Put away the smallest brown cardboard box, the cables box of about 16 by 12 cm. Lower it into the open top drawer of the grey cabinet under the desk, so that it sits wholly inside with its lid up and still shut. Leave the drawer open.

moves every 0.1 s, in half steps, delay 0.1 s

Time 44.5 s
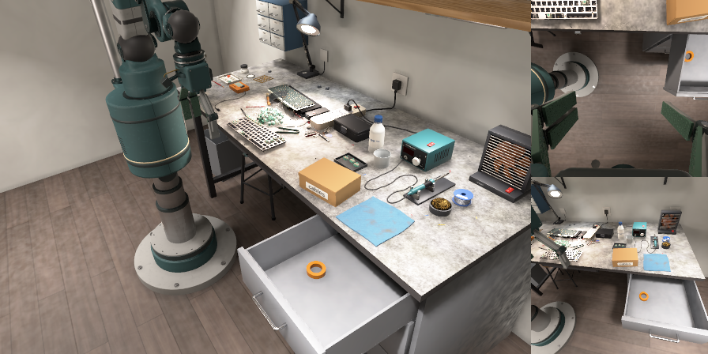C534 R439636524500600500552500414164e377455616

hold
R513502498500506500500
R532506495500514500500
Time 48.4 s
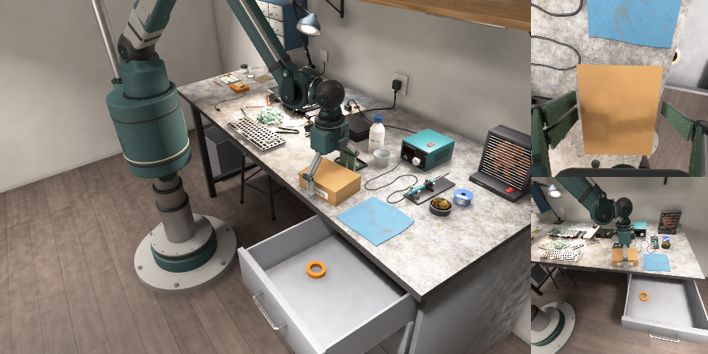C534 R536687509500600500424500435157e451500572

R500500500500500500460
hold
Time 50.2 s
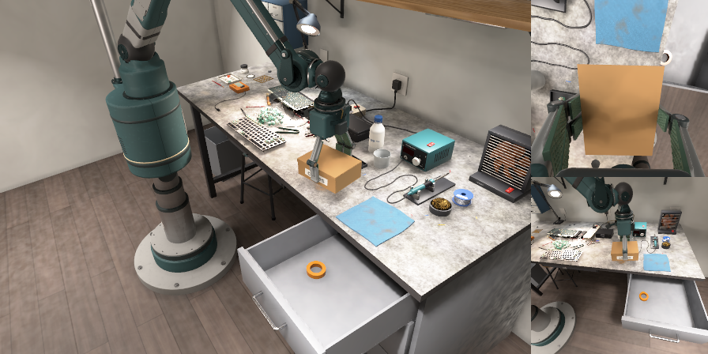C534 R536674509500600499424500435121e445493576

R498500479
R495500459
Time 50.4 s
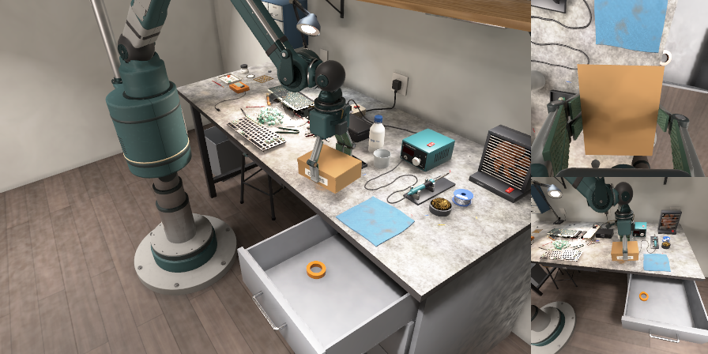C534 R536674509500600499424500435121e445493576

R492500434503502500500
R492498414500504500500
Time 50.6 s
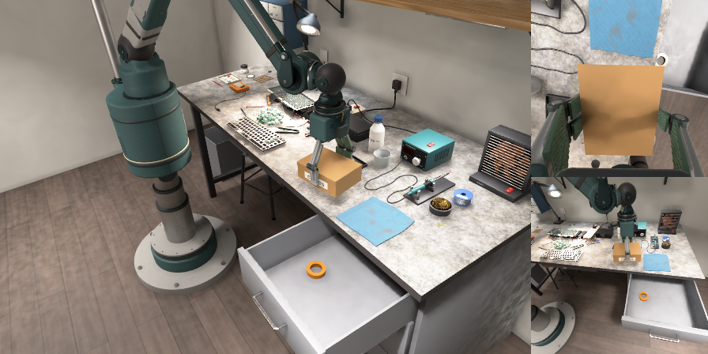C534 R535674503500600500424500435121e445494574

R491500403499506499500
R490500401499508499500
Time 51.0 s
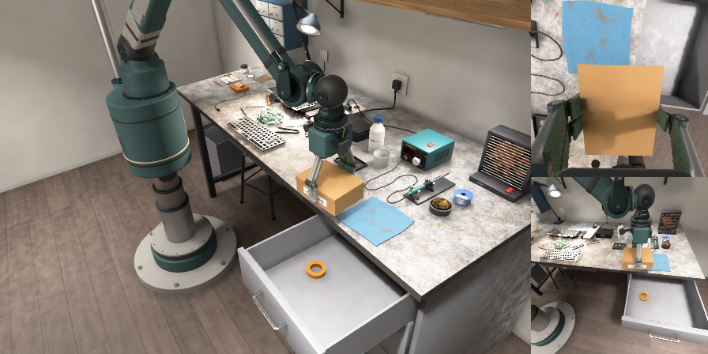C534 R533674481500600502421501439121e443500564

R490500398496506499500
R490500398496508499500
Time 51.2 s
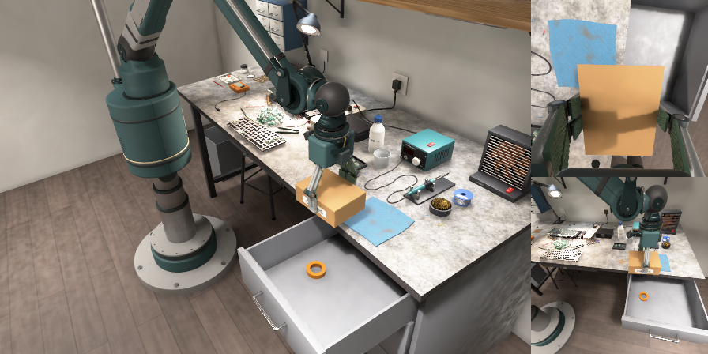C534 R532674472500600502420501440121e443504558

R490500398496508499500
R489502397496508499500
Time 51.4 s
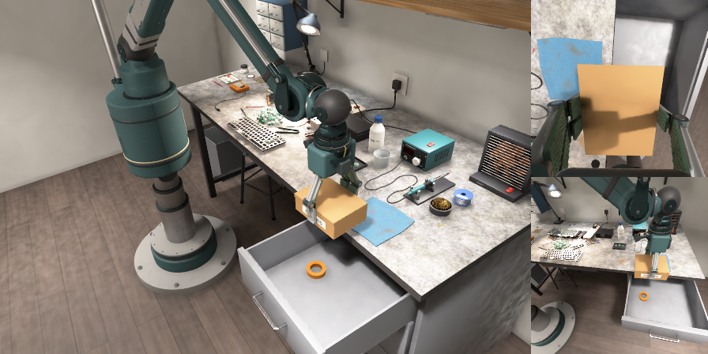C534 R530674458500600502418501443121e442508553

R489504397496508499500
R491510397496506499500
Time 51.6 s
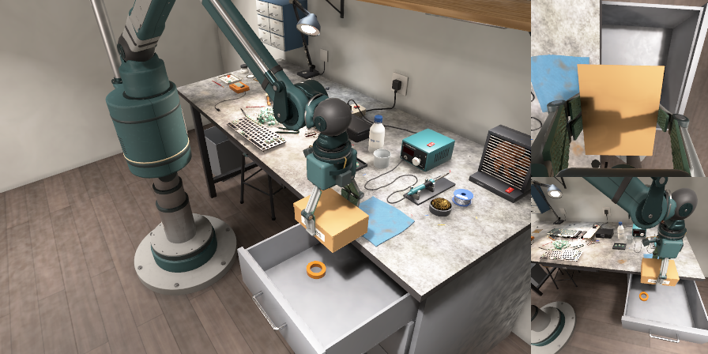C534 R528674447500600502416501446120e442513547

R491522400
R492536408496502499500
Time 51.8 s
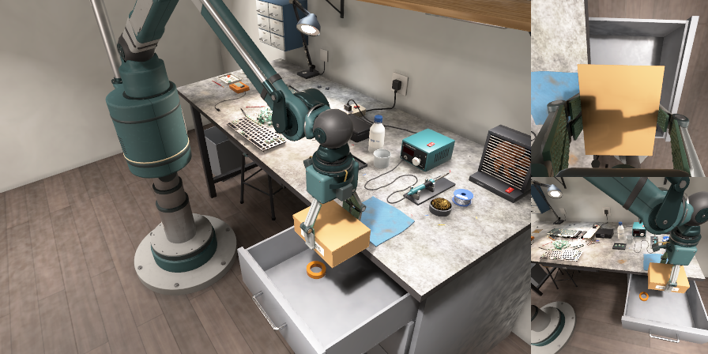C534 R527675435500600502415501448120e441519541

R493558429
R495582453
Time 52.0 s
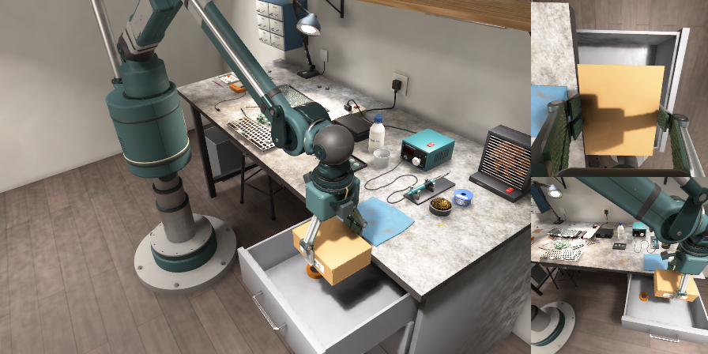C534 R526680426500600502415501448120e442526535

R498596476
R500600494
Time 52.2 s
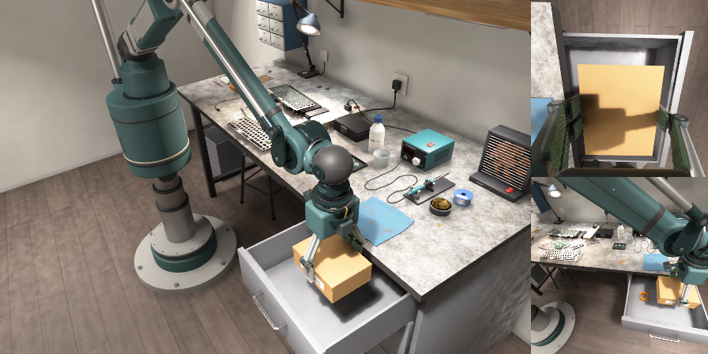C534 R526691421500600501414501448120e443534531

R501600501499500501500
R500600500
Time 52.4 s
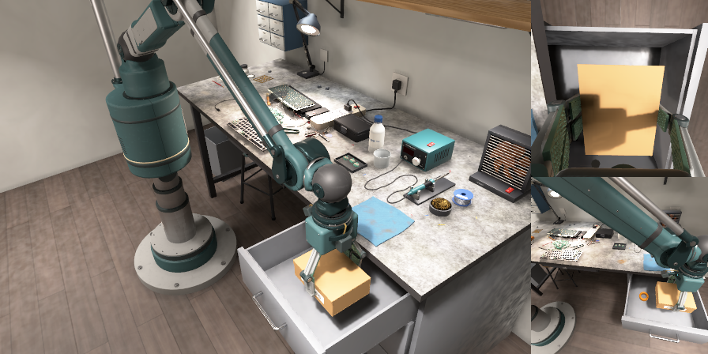C534 R526702421501600500414501448120e444541528

R500592500
R500578500
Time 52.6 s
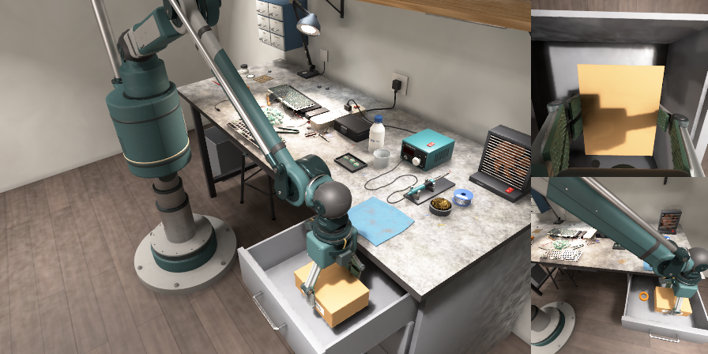C534 R526714421500600500414500448120e447549526

R500558500
R500542500
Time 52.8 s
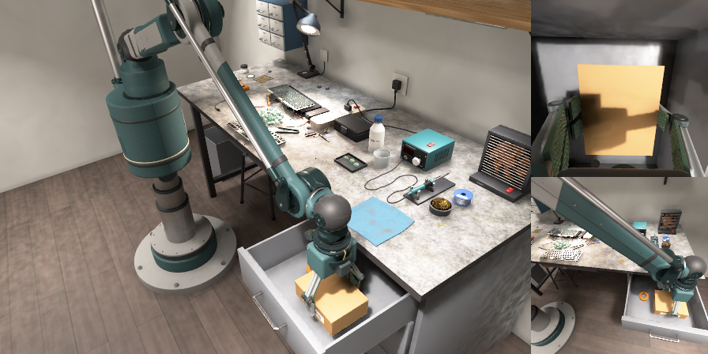C534 R526722421500600501414500448120e448555524

R500528500
R500522500
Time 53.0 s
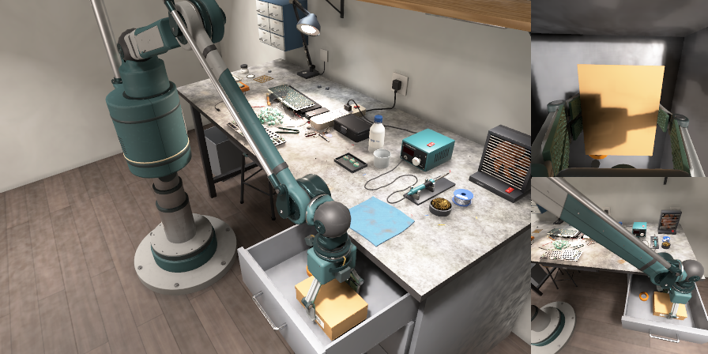C534 R526726421500600501414500448120e449559523

R500512500
hold
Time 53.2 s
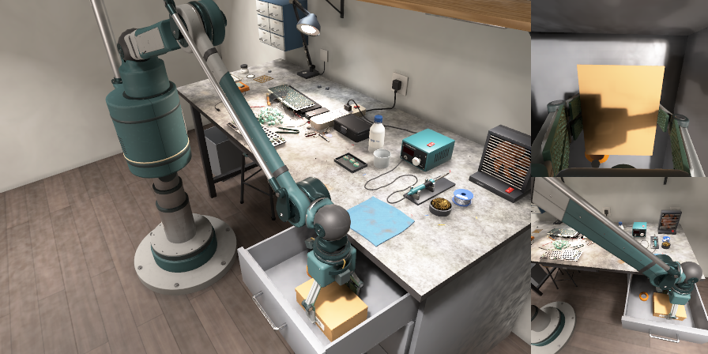C534 R526727421500600500415500448120e449561523

hold
R501506501500500500521
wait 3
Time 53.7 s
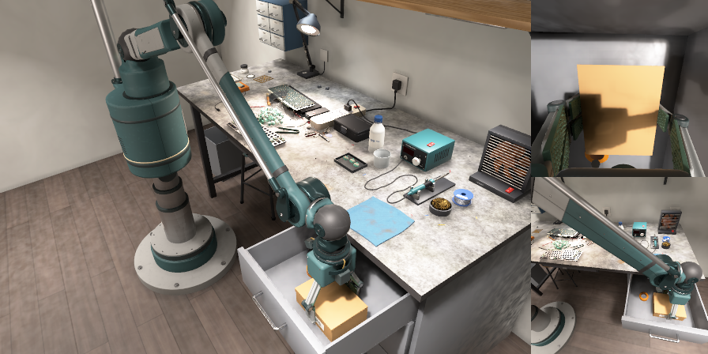C534 R526727421500600500415500448120e449561523

hold
R500504500
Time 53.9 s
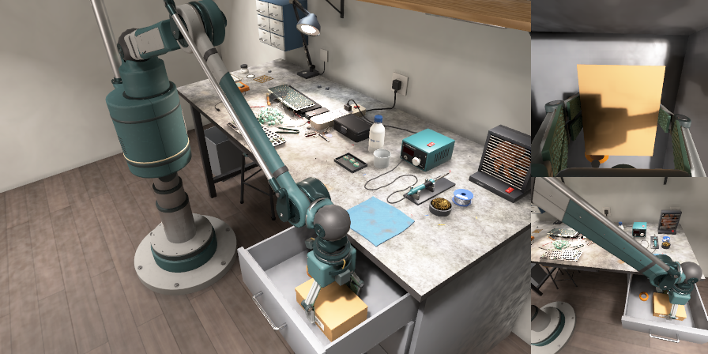C534 R526728421500600500415500448133e449561523

hold
hold
R500488500
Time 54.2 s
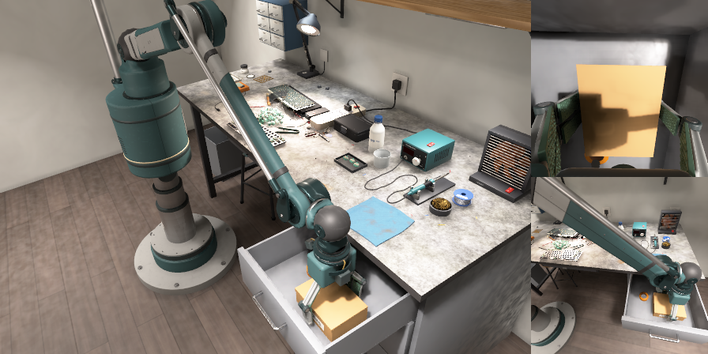C534 R526728421500600500415500448142e449561522

R500468500
R500444500
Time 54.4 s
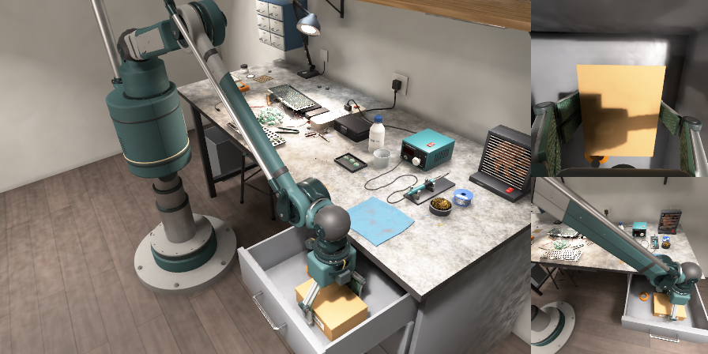C534 R526727421500600500415500448142e449561523

R500422500
R500406500
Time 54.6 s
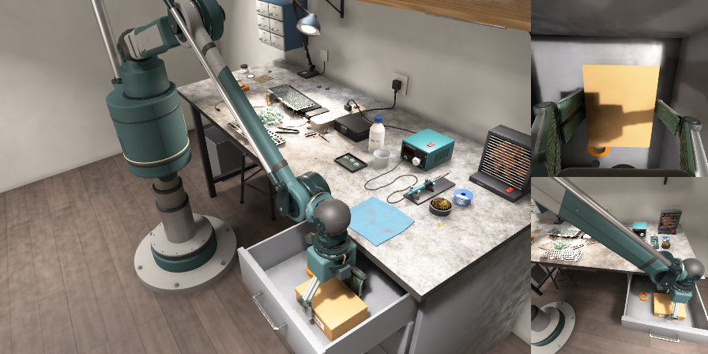C534 R526721421500600500415500448142e448556524

R500398500
R500400500
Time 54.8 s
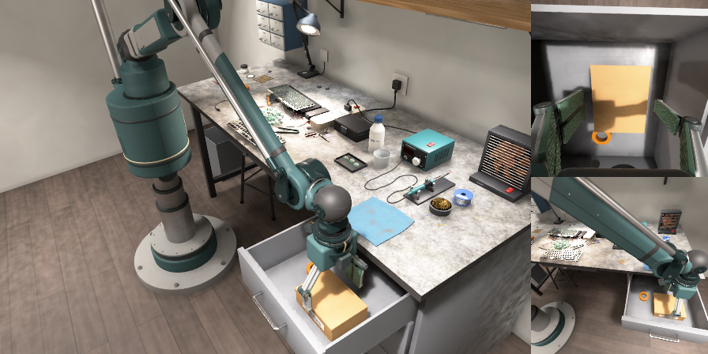C534 R526711421500600500415500448142e447549526

R500406500
R500422500
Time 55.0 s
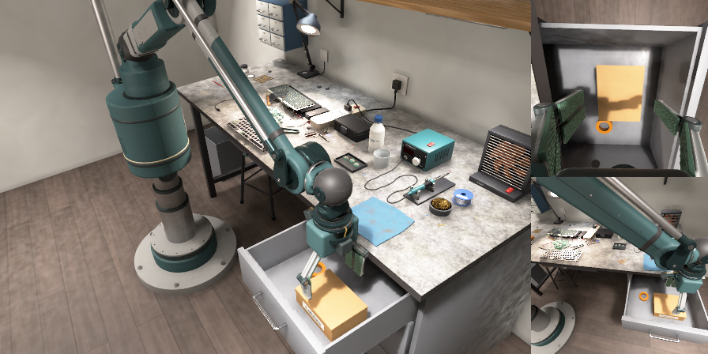C534 R526699421500600500415500448142e445541528

R500444500
R500468500
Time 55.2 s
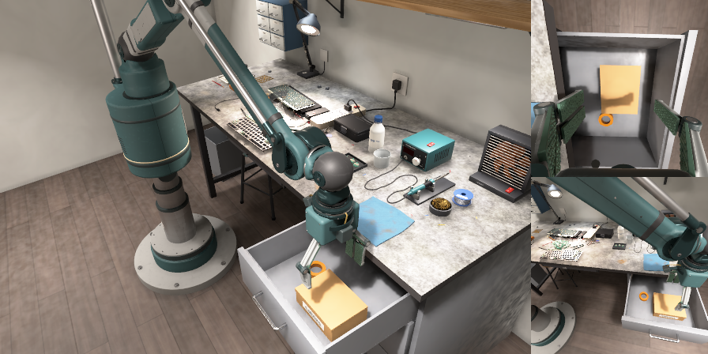C534 R526690421500600501415500448142e443536530

R500488500
hold
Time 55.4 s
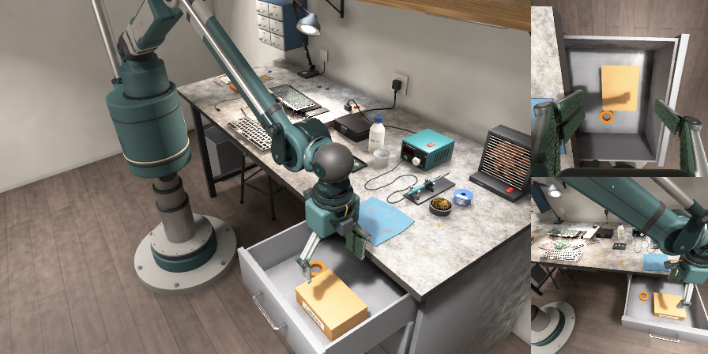C534 R526686421500600501415500448142e442533531

hold
hold
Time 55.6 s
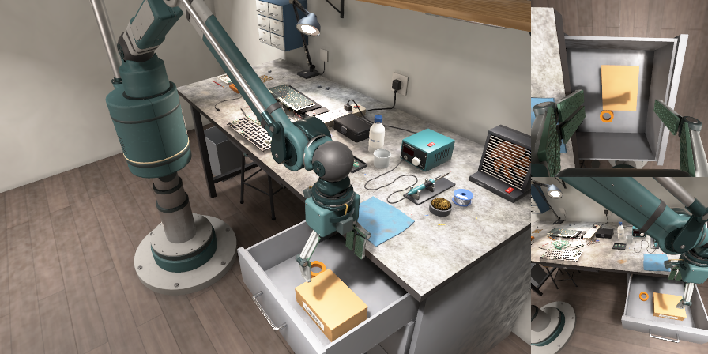C534 R526686421500600500415500448142e442533531

hold
hold
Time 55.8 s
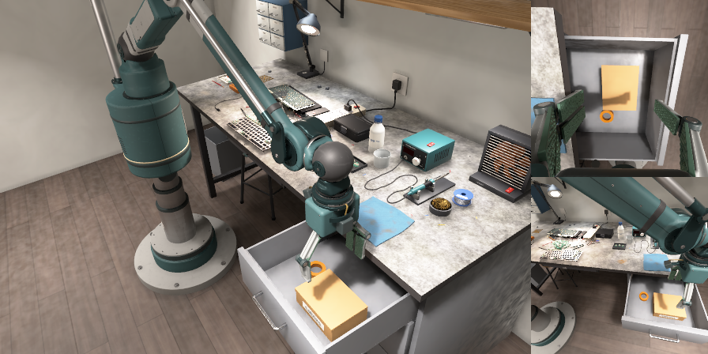C534 R526686421500600500415500448142e442533531

hold
hold
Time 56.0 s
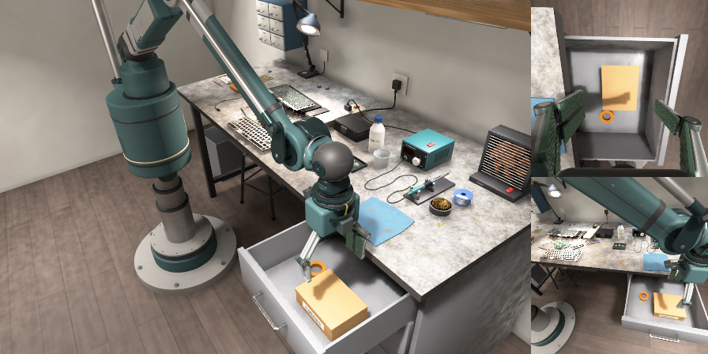C534 R526686421500600500415500448142e442533531

hold
hold
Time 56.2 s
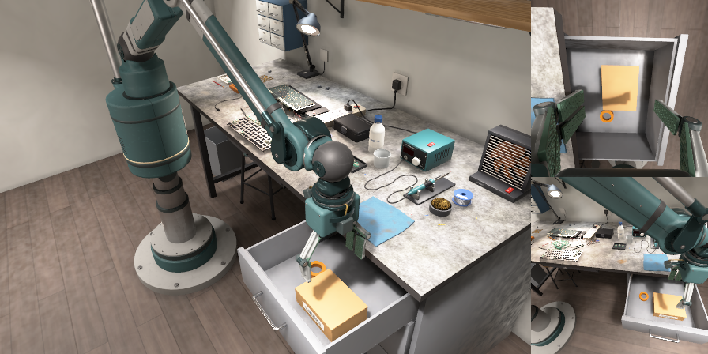C534 R526686421500600500415500448142e442533531

done
